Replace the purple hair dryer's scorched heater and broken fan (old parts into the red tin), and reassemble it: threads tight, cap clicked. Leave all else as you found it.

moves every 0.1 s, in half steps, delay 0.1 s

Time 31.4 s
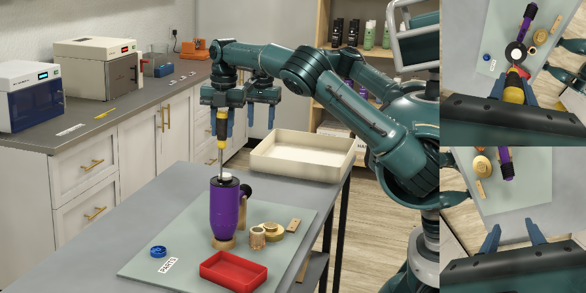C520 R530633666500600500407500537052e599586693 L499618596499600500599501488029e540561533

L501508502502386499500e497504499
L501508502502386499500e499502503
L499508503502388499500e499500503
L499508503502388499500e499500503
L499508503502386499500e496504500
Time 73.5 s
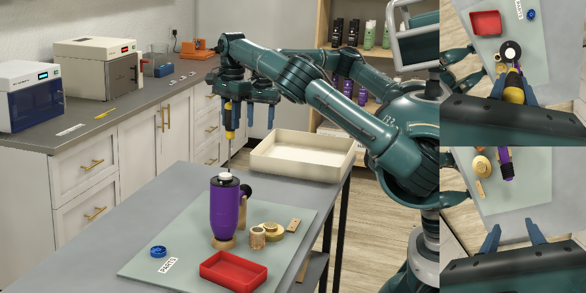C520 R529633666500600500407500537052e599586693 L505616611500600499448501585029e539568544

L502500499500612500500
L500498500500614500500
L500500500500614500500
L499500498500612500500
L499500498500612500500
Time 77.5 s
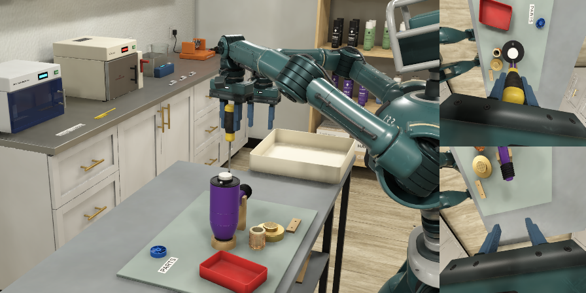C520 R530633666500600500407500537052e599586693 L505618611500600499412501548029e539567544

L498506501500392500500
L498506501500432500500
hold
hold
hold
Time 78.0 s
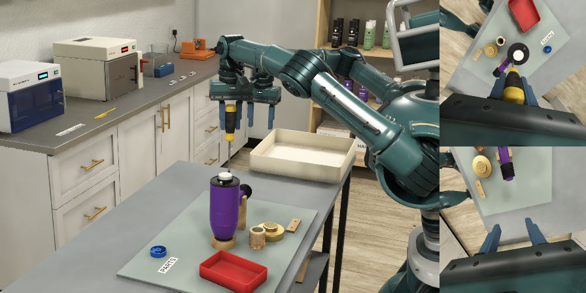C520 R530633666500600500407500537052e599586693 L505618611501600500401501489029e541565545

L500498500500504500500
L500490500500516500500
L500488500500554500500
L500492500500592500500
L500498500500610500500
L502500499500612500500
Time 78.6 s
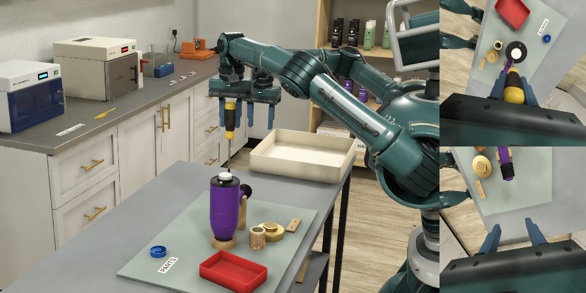C520 R530633666500600500407500537052e599586693 L505616611501600499404501528029e541566545

L502500499500612500500
L502500499500612500500
L500500500500612500500
L500500500500612500500
L499500498500612500500e495506496
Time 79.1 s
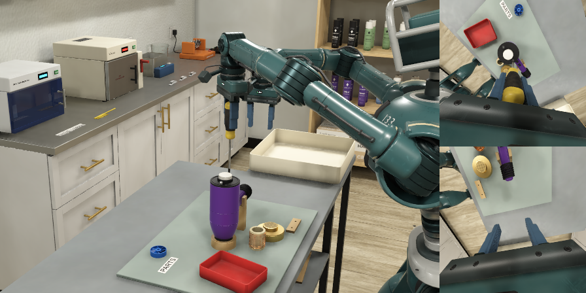C520 R529633666500600500407500537052e599586693 L505616611500600499477501597029e538569544

L501500497500614500500
L500500500500614500500
L500500500500612500500
L499500498500612500500
L499500498500612500500
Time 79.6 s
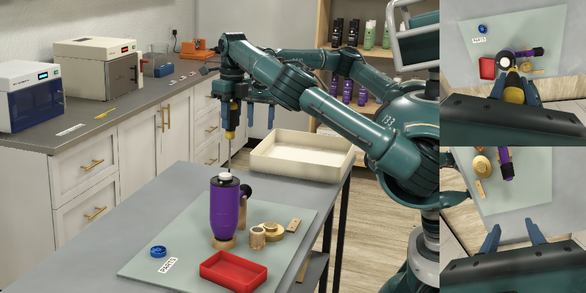C520 R529633666501600500407500537052e599586693 L505616610499600500574500567029e536572542

L498500501500612500500
L498498501500614500500
L500500500500614500500
L500500500500612500500
L498500501500612500500e499504503
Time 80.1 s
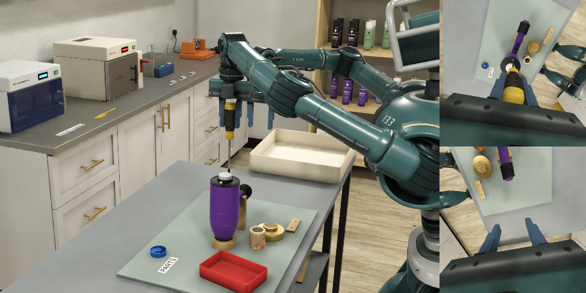C520 R529633666500600500407500537052e599586693 L505616610500600501594501467029e534575542

L498500501500612500500
L500500500498612501500
L500500500498606501500
L501504502500566500500
L501508502500522500500
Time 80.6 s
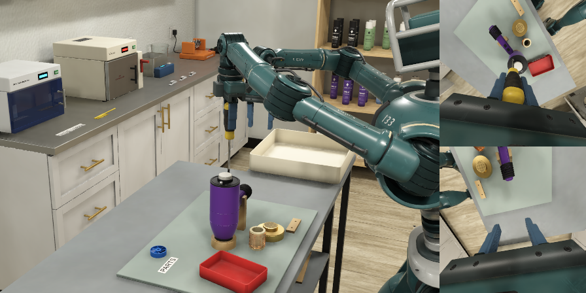C520 R529633666501600500407500537052e599586693 L504616610500600501519501402029e533577542

L500510500500500500500
L500510500500486500500
L500508500500448500500
L499508498500408500500
L499508498500388500500
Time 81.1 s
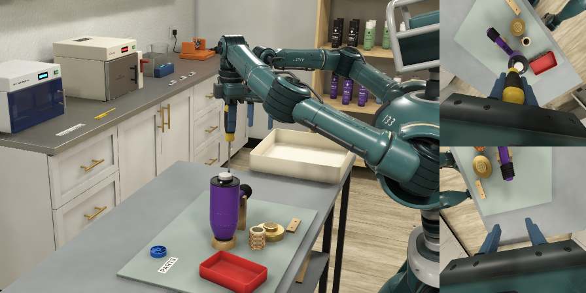C520 R530633666500600500407500537052e599586693 L504618610500600501526501403029e533578542

L499508498500384500500
L500508500500386500500
L500508500500386500500e506486499
L500508500500384500500
L500508500500384500500
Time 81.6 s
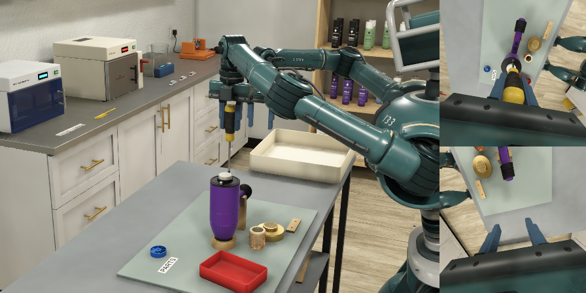C520 R530633666500600500407500537052e599586693 L505618610499600500597501475029e534575542

L501508502500386500500
L501508502500386500500
L501508502500386500500
L501508502502384499500
L499508503502384499500
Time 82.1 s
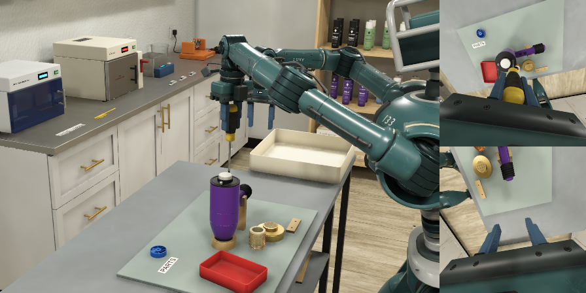C520 R530633666500600500407500537052e599586693 L505618610499600500568501573029e535572542

L499508503500386500500e510486506
L499508503500386500500
L499506503500384500500
L499506503500384500500
L499506503500386500500
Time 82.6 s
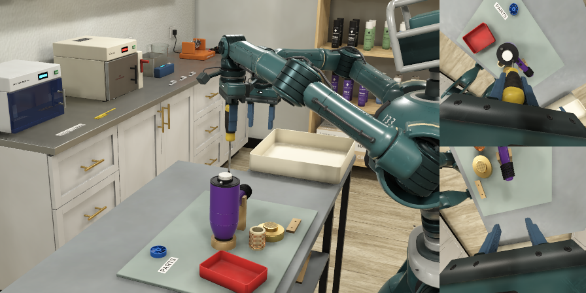C520 R530633666500600500407500537052e599586693 L505618610500600499468501595029e538569543

L499506503500386500500
L498506501500384500500
L498506501500384500500
L498506501500394500500
L498506501500434500500e509490504
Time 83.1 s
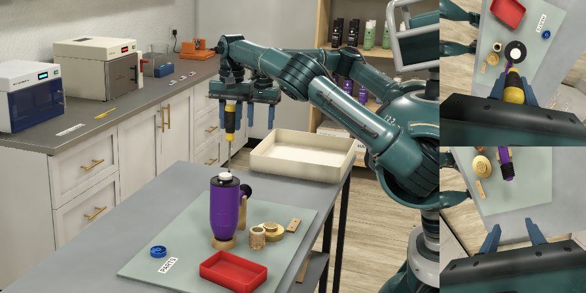C520 R530633666500600500407500537052e599586693 L505618611500600499402501518029e540566545

L498506501500474500500
hold
hold
L500498500500506500500
L500490500500518500500
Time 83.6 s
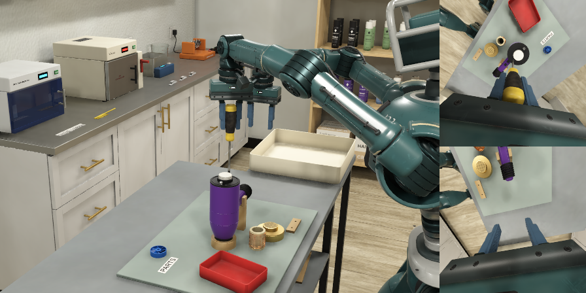C520 R530633666500600500407500537052e599586693 L505618611501600500401501488029e541565546

L500488500500554500500
L502492499500592500500
L502498499500610500500
L500500500500612500500
L500500500500612500500
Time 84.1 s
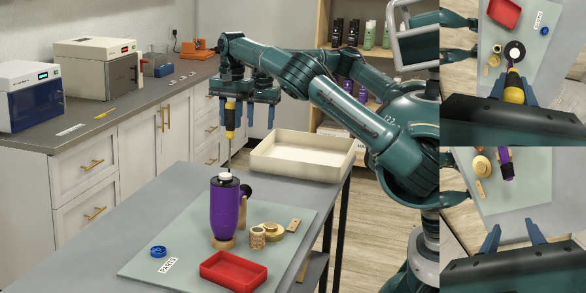C520 R530633666501600500407500537052e599586693 L505616611500600499412501548029e540566545

L502500499500612500500
L501500497500612500500
L499500498500612500500
L500500500500612500500e496506497
L500500500500612500500
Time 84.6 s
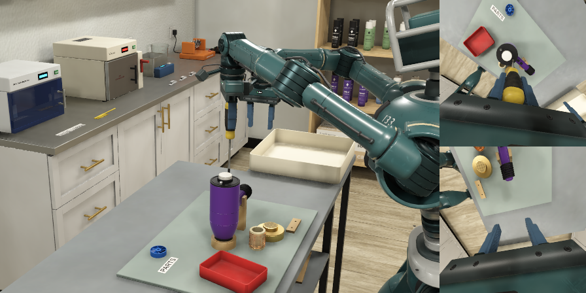C520 R529633666500600500407500537052e599586693 L505616610500600500499500600029e537570543

L500500500500614500500
L499500498500614500500
L499500498500612500500
L499500498500612500500
L500500500500612500500
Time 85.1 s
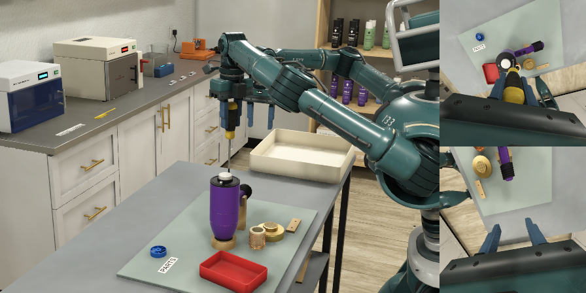C520 R529633666500600500407500537052e599586693 L505616610500600500587500549029e535573542

L500498500500612500500
L498500501498612501500
L498500501498614501500
L500500500500614500500
L500500500499612498500e499504503
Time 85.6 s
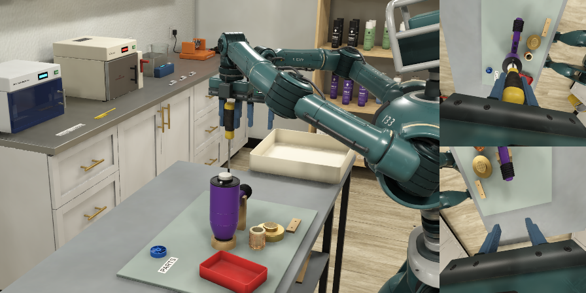C520 R529633666500600500407500537052e599586693 L504616610499600500590501457029e534576542

L498500501499612498500
L499500503500606500500
L501504502500566500500
L500508500
L500510500500500500500
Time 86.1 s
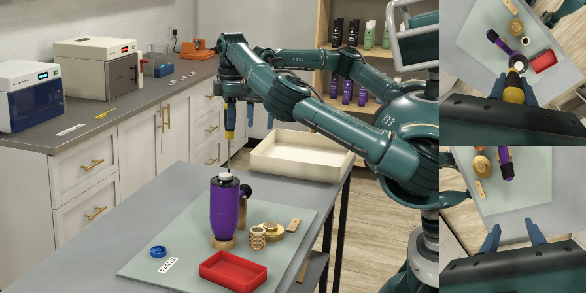C520 R529633666500600500407500537052e599586693 L504616611500600500510500401029e533578543

L500512500500486500500
L502508499500448500500
L500506500500408500500
L500506500500388500500
L500506500500384500500
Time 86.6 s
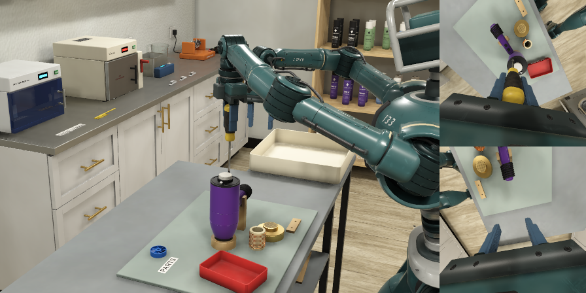C520 R530633666500600500407500537052e599586693 L504618610500600501545501410029e533578542

L500506500500386500500
L500506500502386499500e504488495
L500506500500384500500
L501506502500384500500
L501506502500386500500
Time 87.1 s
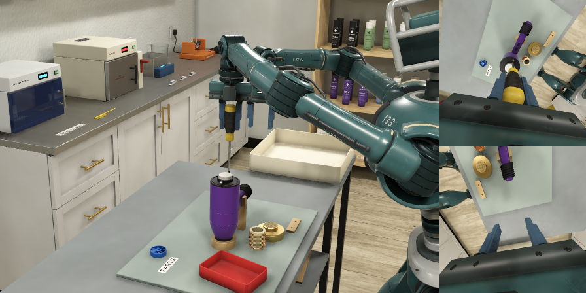C520 R530633666500600500407500537052e599586693 L505617610500600500600500496029e534575542

L501506502500386500500
L501506502500386500500
L501506502500384500500
L501506502500384500500e510484501
L501506502500386500500
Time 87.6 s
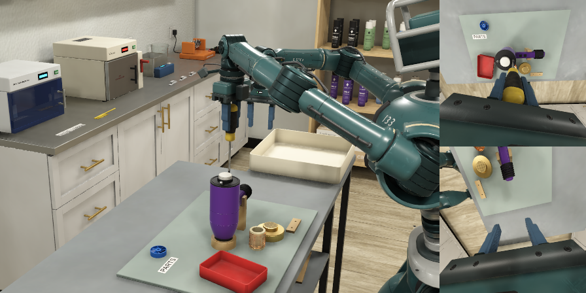C520 R530633666500600500407500537052e599586693 L505617610499600500551501586029e536572542

L499506503500386500500
L499506503500384500500
L499506503500384500500
L499506503500386500500
L498506501500386500500
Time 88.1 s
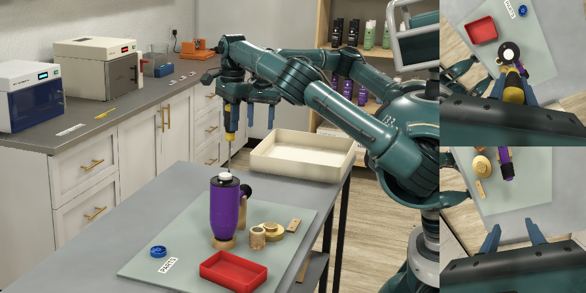C520 R530633666500600500407500537052e599586693 L505617611500600499449501586029e538568544

L498506501500384500500
L498506501500384500500
L498506501500394500500e512486505
L498506501500432500500
hold
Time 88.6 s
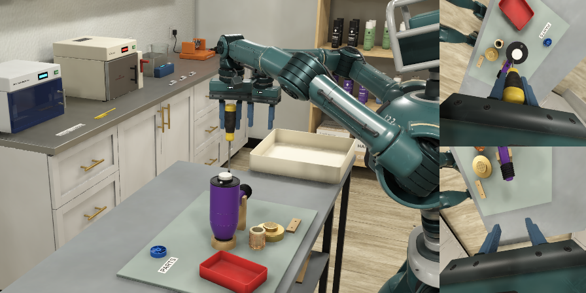C520 R530633666500600500407500537052e599586693 L505617611501600500400501499029e541565545

hold
hold
L500498500500504500500
L500490500500518500500
L500488500500554500500
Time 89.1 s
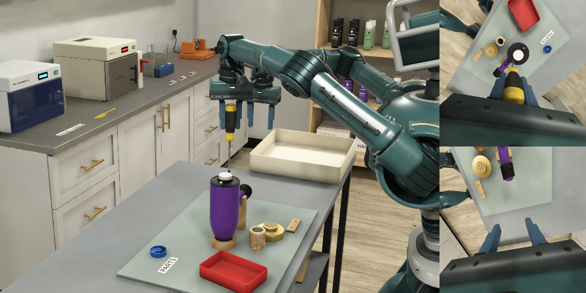C520 R529633666501600500407500537052e599586693 L505617611501600499400501492029e541565545

L500492500500592500500
L502498499500608500500
L502500499500612500500
L502500499500612500500
L500500500500612500500
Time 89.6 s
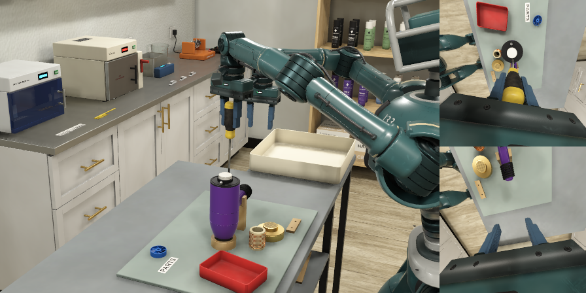C520 R529633666500600500407500537052e599586693 L505616611500600499431501573029e539567544

L500500500500612500500
L502500499500614500500
L501500497500614500500e495506496
L499500498500612500500
L500500500500612500500
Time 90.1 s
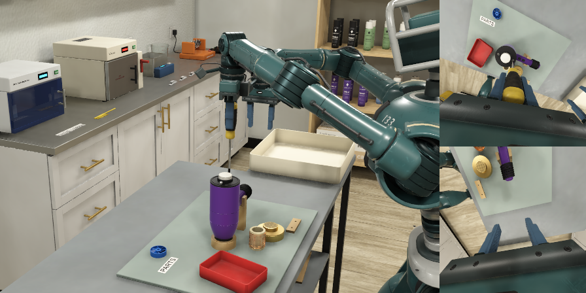C520 R530633666501600500407500537052e599586693 L505616610500600500531500595029e537570543

L499500498500612500500
L499500498500612500500
L500500500500612500500
L500500500500614500500
L498498501498614501500
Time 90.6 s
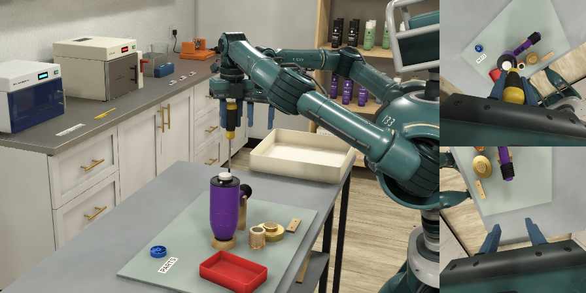C520 R529633666500600500407500537052e599586693 L505616610499600501598500520029e535573542

L498500501498612501500
L500500500500612500500
L500500500499612498500e498506501
L500500500499612498500
L498500501500614500500
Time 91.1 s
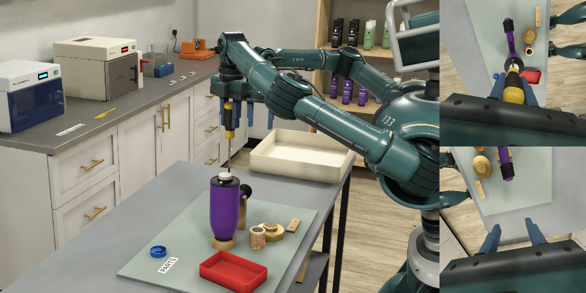C520 R529633666500600500407500537052e599586693 L504616610500600500565500424029e534576542

L498500501500606500500
L500504500500566500500
L501508502
L500510500500500500500
L500512500500486500500
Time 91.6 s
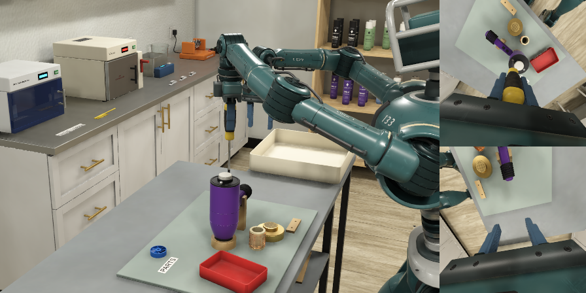C520 R529633666501600500407500537052e599586693 L504617611500600501509501400029e533578543

L500508500500448500500
L500508500500408500500
L500506500500390500500
L500506500500386500500e504488495
L500508500500386500500
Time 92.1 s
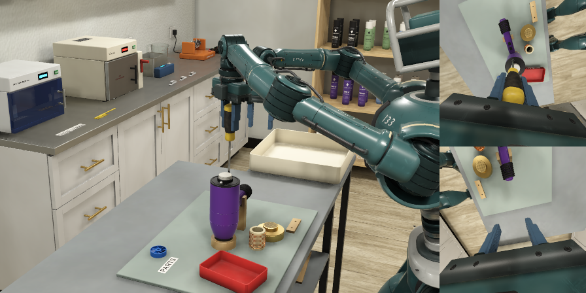C520 R530633666500600500407500537052e599586693 L505617610500600500570501429029e533577542

L500508500500386500500
L500508500500386500500
L500506500500386500500
L500506500500386500500
L501506502500388500500e509488500
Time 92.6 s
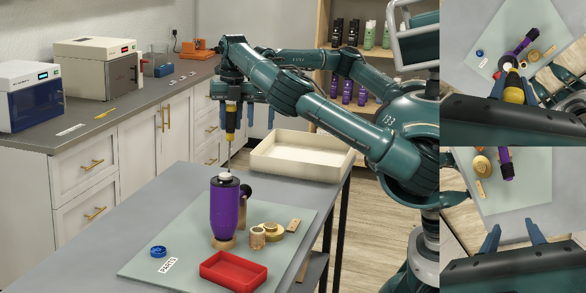C520 R530633666500600500407500537052e599586693 L505617610499600500596501526029e534574542

L501506502500388500500
L501506502500386500500
L501506502500386500500
L501506502502386499500
L499506503502386499500
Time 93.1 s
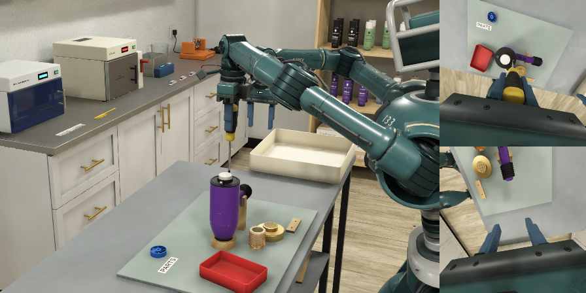C520 R530633666500600500407500537052e599586693 L505617610499600499525501597029e536571543

L499506503500386500500
L499506503500386500500e511486508
L498506501500394500500
L498506501500434500500
L498506501500476500500
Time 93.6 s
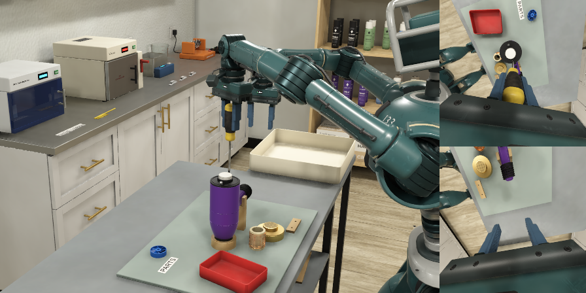C520 R530633666500600500407500537052e599586693 L505617611500600499433500574029e539568544

hold
L500506500500498500500
hold
L498506501
hold
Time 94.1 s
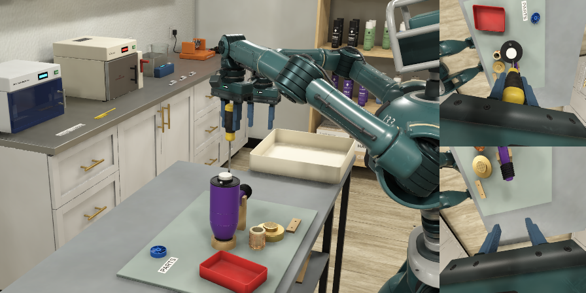C520 R530633666500600500407500537052e599586693 L505617611500600499429500570029e539568544

hold
L500488500
R498500496 L500466500
R489500476 L501442493
R479502450 L502434478
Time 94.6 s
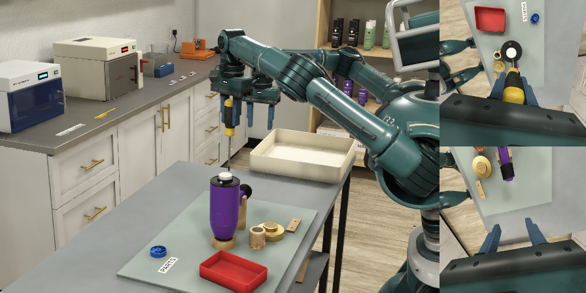C520 R529633666501600500407500537052e599586693 L505613611500600499429500570029e540567545

R466504421 L501454447
R455506401 L497482415
R451506390 L498498392
R451504390e430488431 L499504382e495480379
R452506392e434488425 L501506381e505488383
